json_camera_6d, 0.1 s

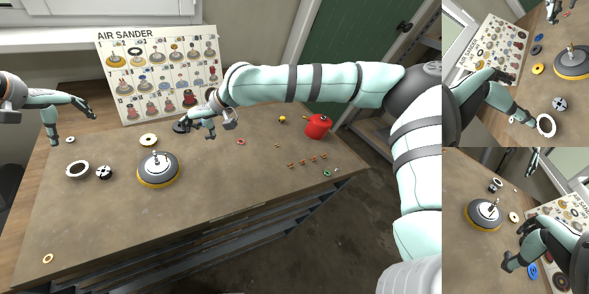R -65 -32 512, -11 69 72, -94 -32 15, 29, tips 13 11 93, 13 67 93, 5 37 62. L -337 -44 421, -8 67 74, -33 68 -65, 81, tips 13 10 103, 18 -89 104, 3 -90 105. Base. Head -21 36. Camera 476, 8 -67 -74
{"right": {"position": [-0.065, -0.032, 0.512], "rotation": [-0.332, 0.655, -0.678, -0.936, -0.317, 0.152], "gripper": 0.029, "thumb": [0.013, 0.011, 0.093], "index": [0.013, 0.067, 0.093], "middle": [0.005, 0.037, 0.062]}, "left": {"position": [-0.337, -0.044, 0.421], "rotation": [0.941, 0.295, -0.164, -0.328, 0.684, -0.651], "gripper": 0.081, "thumb": [0.013, 0.010, 0.103], "index": [0.018, -0.089, 0.104], "middle": [0.003, -0.090, 0.105]}, "base": [0.000, 0.000, 0.000], "head": [-0.369, 0.621]}

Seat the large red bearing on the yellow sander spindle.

{"right": {"position": [-0.019, -0.043, 0.537], "rotation": [-0.464, 0.573, -0.675, -0.876, -0.410, 0.253], "gripper": 0.023, "thumb": [0.013, 0.015, 0.090], "index": [0.014, 0.063, 0.091], "middle": [0.005, 0.037, 0.061]}, "left": {"position": [-0.337, -0.044, 0.421], "rotation": [0.942, 0.294, -0.164, -0.327, 0.685, -0.651], "gripper": 0.081, "thumb": [0.013, 0.010, 0.103], "index": [0.018, -0.089, 0.104], "middle": [0.003, -0.090, 0.105]}, "base": [0.000, 0.000, 0.000], "head": [-0.368, 0.621]}
